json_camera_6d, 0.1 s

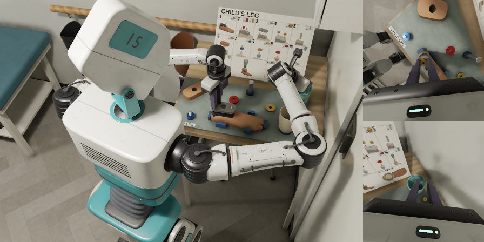R 475 -149 1426, 60 4 80, 63 59 -50, 26. L 140 -73 1505, 7 60 80, 65 -63 42, 22. Base. Camera 1285, -7 -60 -80
{"right": {"position": [0.475, -0.149, 1.426], "rotation": [0.493, -0.805, -0.329, 0.634, 0.592, -0.498], "gripper": 0.026}, "left": {"position": [0.140, -0.073, 1.505], "rotation": [-0.755, -0.490, 0.436, 0.652, -0.633, 0.418], "gripper": 0.022}, "base": [0.000, 0.000, 0.000]}

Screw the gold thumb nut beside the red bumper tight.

{"right": {"position": [0.475, -0.149, 1.426], "rotation": [0.493, -0.805, -0.329, 0.634, 0.592, -0.498], "gripper": 0.026}, "left": {"position": [0.140, -0.073, 1.505], "rotation": [-0.610, -0.606, 0.510, 0.789, -0.522, 0.322], "gripper": 0.017}, "base": [0.000, 0.000, 0.000]}
